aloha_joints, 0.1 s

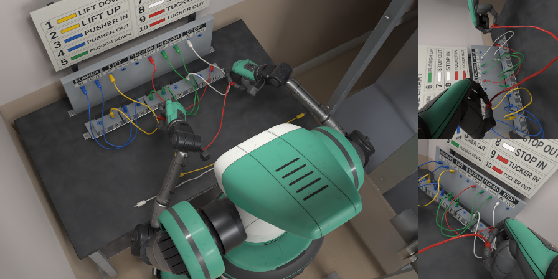R joints 2 42 -3 120 46 -63 14, 467 -230 131, 12 22 -97, 96 22 16, 2, tips 18 34 107, 18 57 108, 6 45 63, -10 43 56, -22 41 51. L joints 18 13 -38 135 -8 -93 -28, 429 68 222, 55 44 -71, -61 79 1, 2, tips 17 -34 107, 19 -57 108, 7 -45 62, -10 -43 55, -22 -42 51. Torso joints 359. Base. Camera -141 326 1492, 31 -26 -91, -51 -86 7
[0.317, 0.229, -0.658, 2.356, -0.139, -1.617, -0.489, 0.02, 0.017, -0.034, 0.107, 0.019, -0.057, 0.108, 0.007, -0.045, 0.062, -0.010, -0.043, 0.055, -0.022, -0.042, 0.051, 0.041, 0.733, -0.057, 2.096, 0.811, -1.098, 0.237, 0.02, 0.018, 0.034, 0.107, 0.018, 0.057, 0.108, 0.006, 0.045, 0.063, -0.010, 0.043, 0.056, -0.022, 0.041, 0.051, 0.359, 0.000, 0.000, 0.000]

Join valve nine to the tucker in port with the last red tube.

[0.396, 0.256, -0.599, 2.268, 0.062, -1.516, -0.561, 0.00, 0.020, -0.057, 0.091, 0.024, -0.036, 0.092, 0.007, -0.045, 0.062, -0.010, -0.042, 0.056, -0.021, -0.041, 0.051, 0.156, 0.705, -0.078, 1.968, 1.007, -1.122, 0.168, 0.01, 0.021, 0.057, 0.091, 0.023, 0.036, 0.092, 0.006, 0.045, 0.063, -0.010, 0.042, 0.056, -0.021, 0.041, 0.051, 0.359, 0.000, 0.000, 0.000]
